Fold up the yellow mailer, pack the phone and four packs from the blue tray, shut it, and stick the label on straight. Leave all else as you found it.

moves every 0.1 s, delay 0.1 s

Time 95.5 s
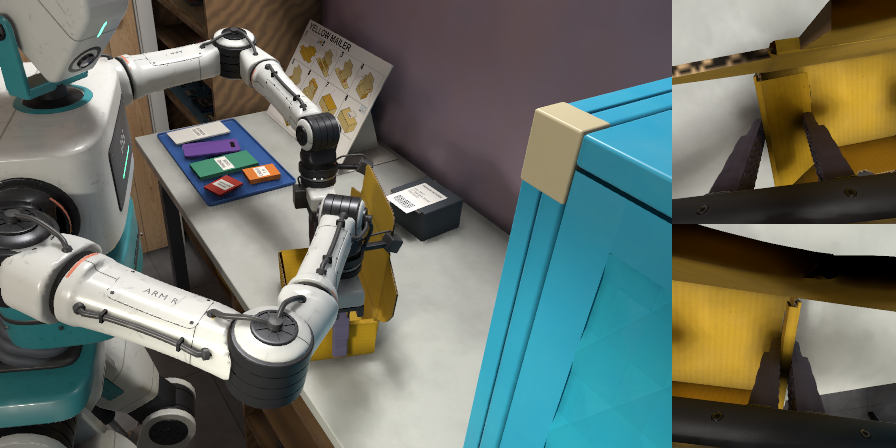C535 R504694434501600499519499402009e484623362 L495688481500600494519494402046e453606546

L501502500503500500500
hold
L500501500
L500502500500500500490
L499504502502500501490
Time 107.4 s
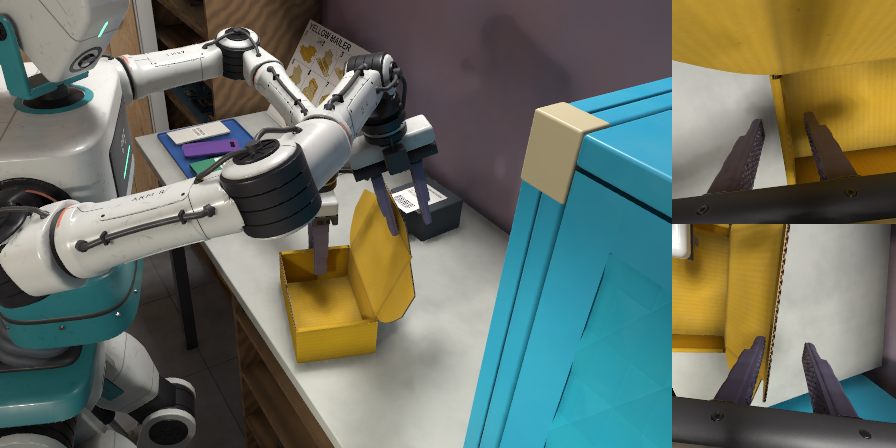C535 R531642455528596506594471519045e484584382 L494685485500600499520499402049e453606546

R482472469503500511500 L481463532500497501500
R489490457505499514500 L474479544500496501500
R494504450506499516500 L470493551500495500500e456496540
R496510447507499517500 L468499554500495500500
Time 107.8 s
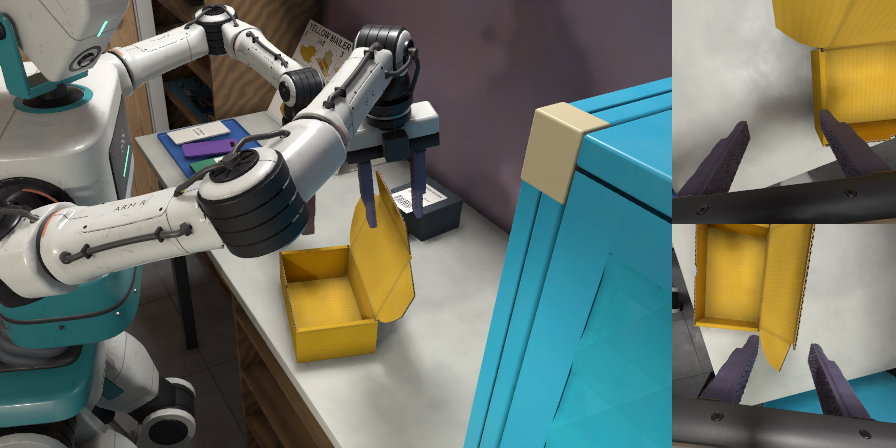C535 R523633440511599512597487519060e481581370 L485671501501600499525499403087e442599559

R496510451507499515500e493517463 L467501555501495501500
R498506470504499509500 L467502555501495501500
R499502490 L467503555501495501500
L468504555500495501500
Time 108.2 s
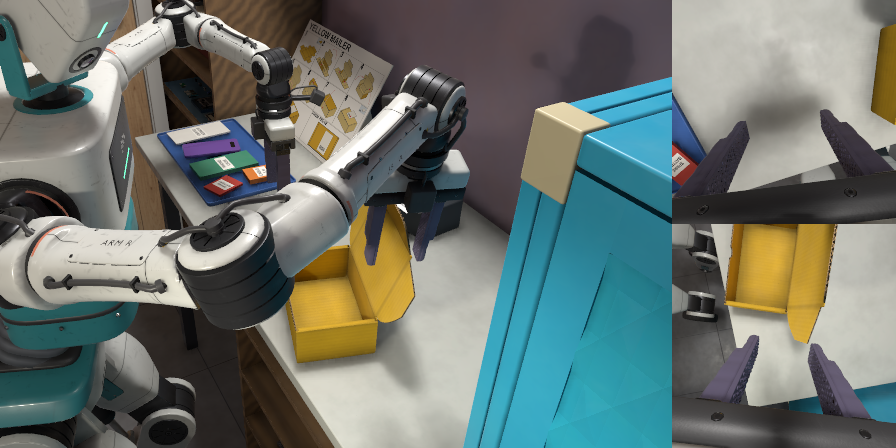C535 R522636423493598520598503520060e479588355 L471671525501600499532499405087e418601575

L468503555500495501500
L468503554501495501500
L468503554501495501500
L468503555501495501500
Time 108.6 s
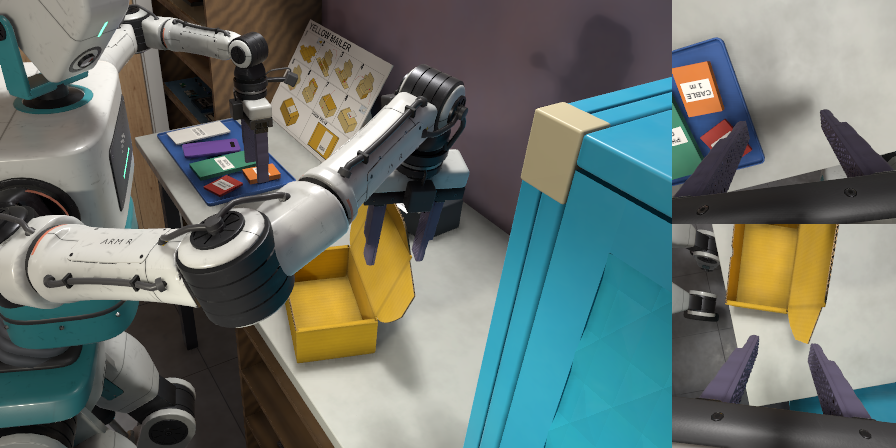C535 R522636424493598520598503520060e479588355 L457672549501600499539499408087e392607582

L468503555501495501500
L468503554501495501500
L468503554501495500500e465512490
L469503554501495500500e470512490
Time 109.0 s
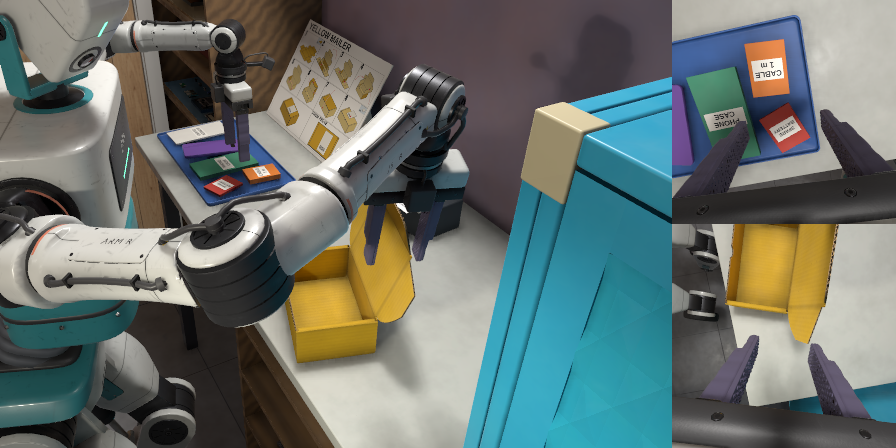C535 R522636424493598520598503520060e479588355 L444673574501600499546499411087e370611580

L471502550501495501500e478508492
L482502531
L494501510
L500500501
